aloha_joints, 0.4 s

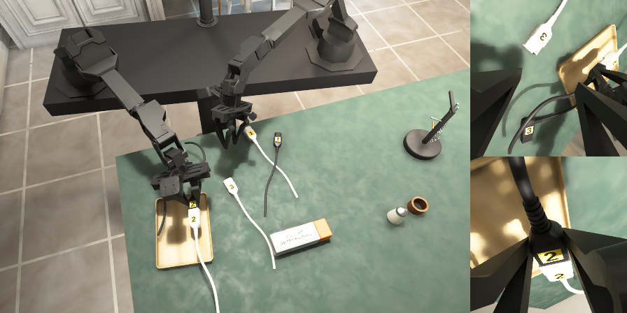R joints 34 53 47 -7 51 40, 624 -106 868, 46 20 -87, -1 97 22, 25. L joints 52 38 61 -22 53 -69, 492 12 942, 53 -20 -83, 61 -59 53, 46. Camera 967 -32 1644, -52 6 -85, 13 99 -1
[0.910, 0.670, 1.063, -0.381, 0.919, -1.208, 0.69, 0.601, 0.922, 0.813, -0.115, 0.894, 0.690, 0.38]

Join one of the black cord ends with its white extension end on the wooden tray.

[0.910, 0.670, 1.062, -0.381, 0.919, -1.208, 0.69, 0.603, 0.949, 0.866, -0.128, 0.812, 0.702, 0.30]
